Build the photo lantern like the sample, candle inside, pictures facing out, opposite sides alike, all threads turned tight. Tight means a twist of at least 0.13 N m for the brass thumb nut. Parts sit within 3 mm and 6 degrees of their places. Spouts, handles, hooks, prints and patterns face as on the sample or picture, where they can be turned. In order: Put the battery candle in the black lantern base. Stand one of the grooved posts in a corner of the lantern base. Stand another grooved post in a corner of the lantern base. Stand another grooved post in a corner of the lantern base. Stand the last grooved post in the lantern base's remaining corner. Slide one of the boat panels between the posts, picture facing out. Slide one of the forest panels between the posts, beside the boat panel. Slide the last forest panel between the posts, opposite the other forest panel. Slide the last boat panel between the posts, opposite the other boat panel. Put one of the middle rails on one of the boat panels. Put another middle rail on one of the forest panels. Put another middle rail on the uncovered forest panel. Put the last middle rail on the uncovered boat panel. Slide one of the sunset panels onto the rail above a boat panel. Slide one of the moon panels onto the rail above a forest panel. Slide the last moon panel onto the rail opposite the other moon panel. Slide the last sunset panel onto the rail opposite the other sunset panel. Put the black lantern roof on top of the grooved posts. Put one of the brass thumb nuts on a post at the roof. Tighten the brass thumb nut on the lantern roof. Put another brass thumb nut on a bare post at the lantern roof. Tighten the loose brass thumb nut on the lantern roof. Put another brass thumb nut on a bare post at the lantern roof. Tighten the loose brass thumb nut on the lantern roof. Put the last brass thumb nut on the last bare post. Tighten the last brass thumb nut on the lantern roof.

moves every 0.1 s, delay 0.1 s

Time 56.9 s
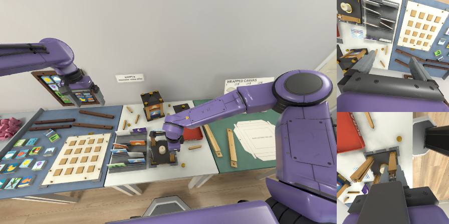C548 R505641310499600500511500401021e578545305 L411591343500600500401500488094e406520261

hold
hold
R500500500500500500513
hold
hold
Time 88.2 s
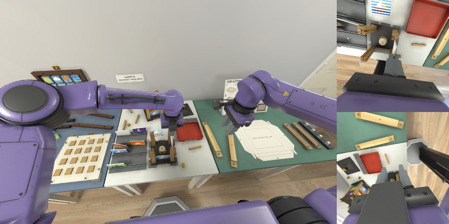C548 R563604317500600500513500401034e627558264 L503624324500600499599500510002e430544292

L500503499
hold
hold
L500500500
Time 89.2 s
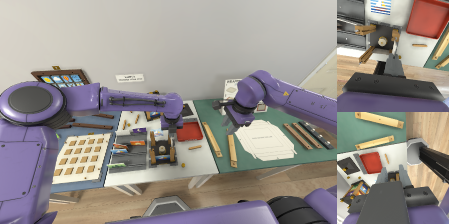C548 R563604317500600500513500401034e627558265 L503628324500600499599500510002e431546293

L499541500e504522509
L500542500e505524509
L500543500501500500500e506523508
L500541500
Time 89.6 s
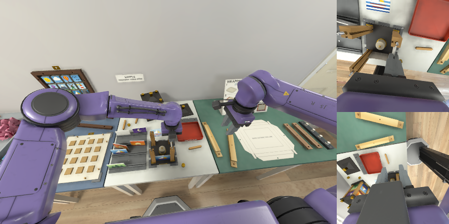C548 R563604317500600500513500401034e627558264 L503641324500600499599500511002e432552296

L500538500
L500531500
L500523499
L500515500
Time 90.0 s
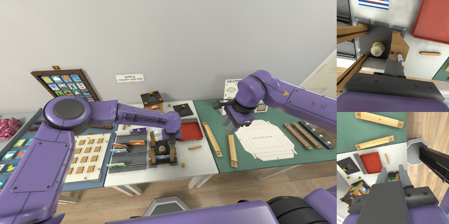C548 R563604317500600500513500401034e627558264 L503655324500600500599500510002e435559298

L499508500
L499505500
hold
hold
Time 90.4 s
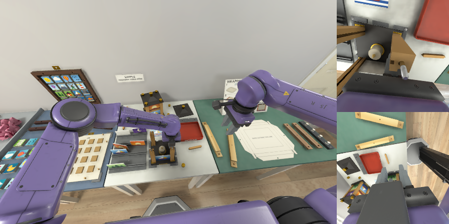C548 R563604317500600500513500401034e627558264 L503659324500600500599500510002e436561298

L500500500500500500512
hold
hold
hold
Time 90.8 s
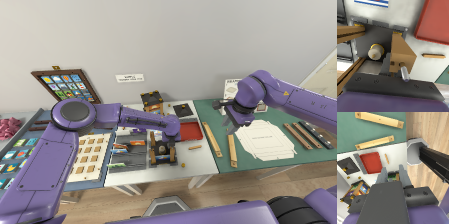C548 R563604317500600500513500401034e627558264 L503659324500600500599500511014e435562298

hold
L500497500
L500492500
L498483499500498500500
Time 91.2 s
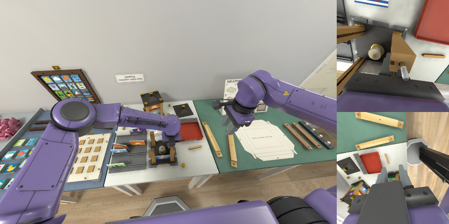C548 R563604317500600500513500401034e627558264 L503658324500600500599500510014e436561298

L494472497500496500503e488482495
L484462493500490500500e479473491
L474456489500484500500e471465486
L462454485500476500500e463458479
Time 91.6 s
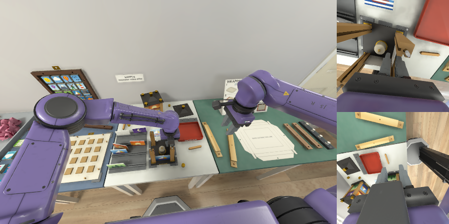C548 R563604317500600500513500401034e627558264 L500649323500600500599500517017e432556297

L454454481500470500500e458456472
L447460478499466500500
L443469476499463500500
L439485475499461501500
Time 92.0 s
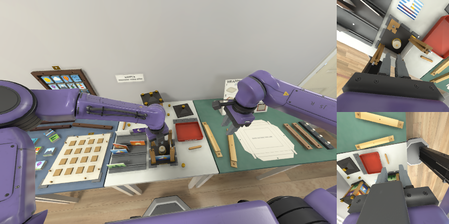C548 R563604317500600500513500401034e627558264 L485634317501600501587499549017e418542288

L437501474499459501500e458481463
L437516473499459501500
L437526474499459500500
L437531474499460500500
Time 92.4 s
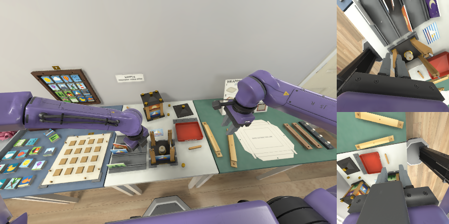C548 R563604317500600500513500401034e627558265 L464634308500600501555499583017e404534276

L438533474499460500500e469502472
L442532475499462501500e472504474
L447529477499465501500e476505477
L458523482500473501500e483504482
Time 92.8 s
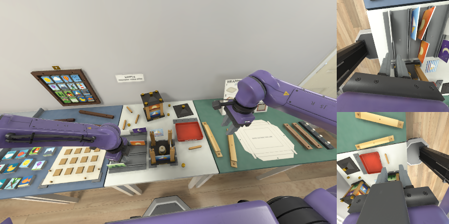C548 R563604317500600500513500401034e627558264 L444645300501600500512500599017e393534266

L470516487500481501500e488503487
L483510493500489501500
hold
hold
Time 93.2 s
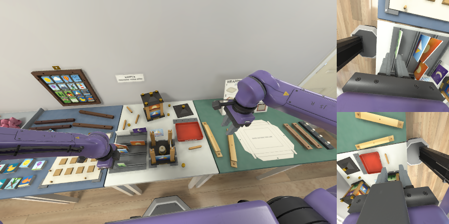C548 R563604317500600500513500401034e627558265 L434651296500600500490500600017e387535260

hold
hold
L496502501
L492505502
L486511504500499500500
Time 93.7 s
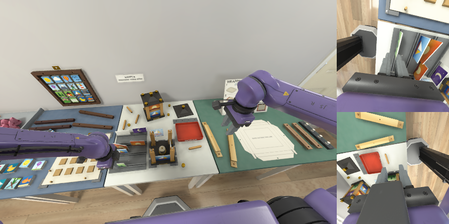C548 R563604317500600500513500401034e627558264 L434651296500600500490500599017e387536260

L482515506
L482519506
L485520505500499500500
L491519504
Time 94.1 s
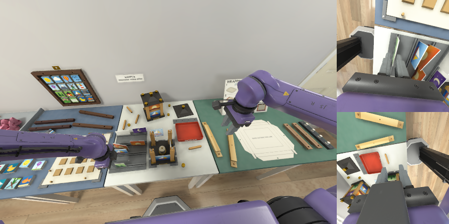C548 R563604317500600500513500401034e627558264 L428655297500600500489500599017e385539260

L496516502
L499512501
L500507500
L500504500
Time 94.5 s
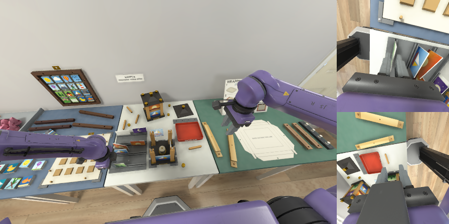C548 R563604317500600500513500401034e627558264 L426661298500600500488500599017e385542264

hold
hold
hold
L500500500500500500483
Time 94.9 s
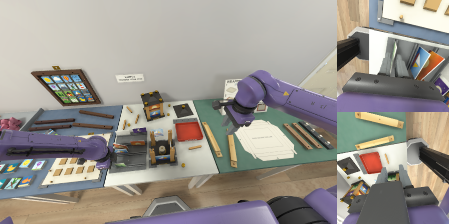C548 R563604317500600500513500401034e627558264 L426662298500600500488500599017e386542264

hold
hold
L500500499
hold
hold
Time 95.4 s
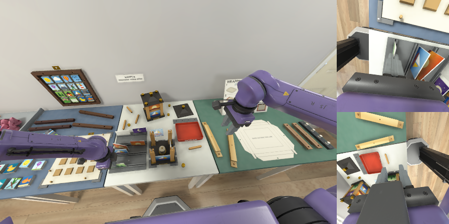C548 R563604317500600500513500401034e627558264 L426662298500600500488500599002e386542264

hold
L500495499e497500495
L501489499500500500500
L506478502500505500500
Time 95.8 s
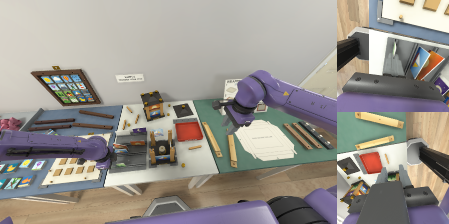C548 R563604317500600500513500401034e627558264 L426662298500600500488500599002e385542264

L513468505500511500500
L526460512500523500500
L538455518500533500500e510487502
L548454523500542500500e515491512
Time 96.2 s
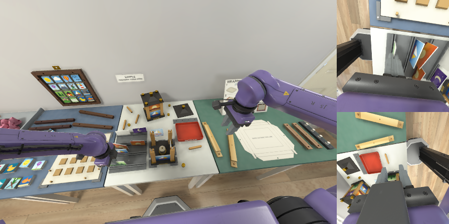C548 R563604317500600500513500401034e627558265 L430653300500600500500500600002e386538261

L554453526500548500500e518494518
L558454526500551500500e523495523
L559454526500552499500e526497525
L560455527500552499500e528499526
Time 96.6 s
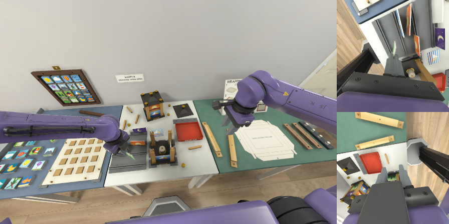C548 R563604317500600500513500401034e627558264 L447637308499600500551500586002e392535266

L559457527500552499500e530501527
L555466525500548499500e530505528
L548476522500543499500e528507526
L536490516500532499500e522510522
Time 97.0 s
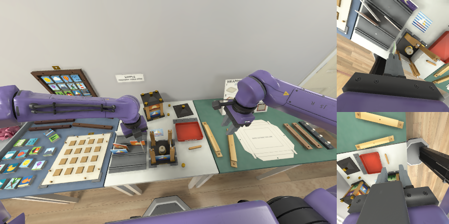C548 R563604317500600500513500401034e627558265 L467622317499600500591500542002e402534275

L524500511500522500500
L512506506500511500500
L504507503
hold
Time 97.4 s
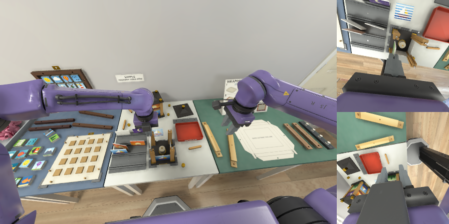C548 R563604317500600500513500401034e627558264 L477620322500600499599501511002e409537282

hold
hold
hold
hold
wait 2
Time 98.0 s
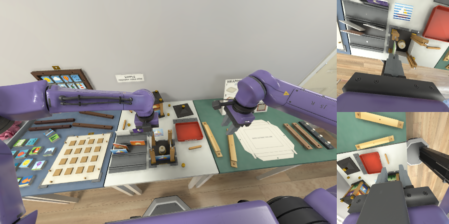C548 R563604317500600500513500401034e627558264 L477621322500600500599500511002e409538282

L500501500
L500504501
L500506501501500500500
L500507501
L500507501
L500507500
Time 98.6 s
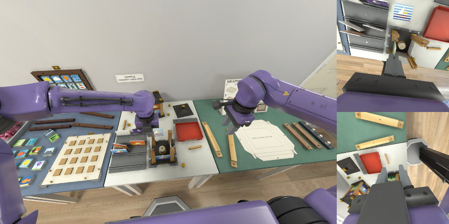C548 R563604317500600500513500401034e627558264 L477623322500600500599500511002e409538283

L500507500
L500505500
hold
hold
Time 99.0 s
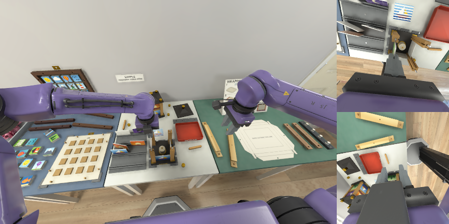C548 R563604317500600500513500401034e627558264 L477625322500600501599500511002e410539283

hold
L500505500
L500511500
L500522500
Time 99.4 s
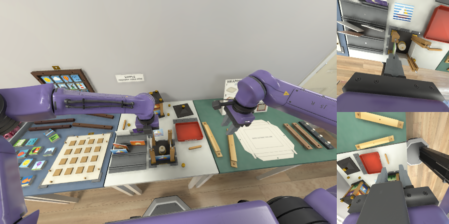C548 R563604317500600500513500401034e627558265 L477626323500600501599500511002e410540284

L500531500
L500538500
L500542500e504521513
L500543500e504523513
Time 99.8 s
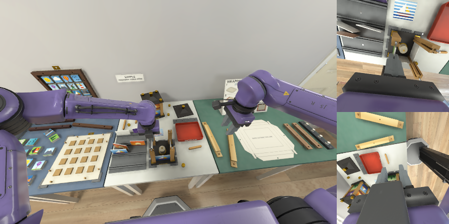C548 R563604317500600500513500401034e627558264 L477637323500600500599500511002e411543286

L500543499e505524513
L500540499
L500536500
L500528500
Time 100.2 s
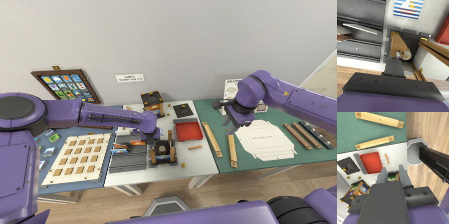C548 R563604317500600500513500401034e627558264 L477652322500600500599500511002e413551291

L500521500
L500513500
L500507500
hold
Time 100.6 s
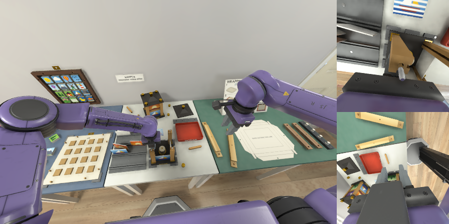C548 R563604317500600500513500401034e627558264 L477659323500600500599500511002e415555293

hold
hold
L500501500500500500512
hold
hold
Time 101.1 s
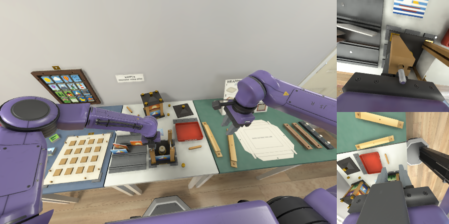C548 R563604317500600500513500401034e627558264 L478659323500600500599500511014e415556293

hold
L500497499
L500493499
L498484499500499500500
L496475500500497500500
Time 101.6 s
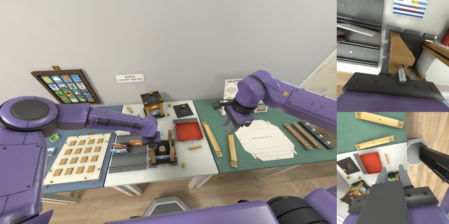C548 R563604317500600500513500401034e627558264 L478659322500600500599500511014e415555293

L489470499500490500503e486482488
L479472497500481500500
L467480495500469500500
L454491493500458500500
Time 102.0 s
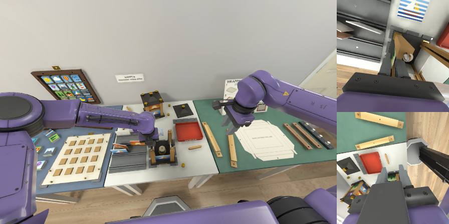C548 R563604317500600500513500401034e627558264 L474650322500600501598500521017e411550290

L446499491499449500500e471484475
L441504490499445500500
L440505490499444500500
L440506490500444500500
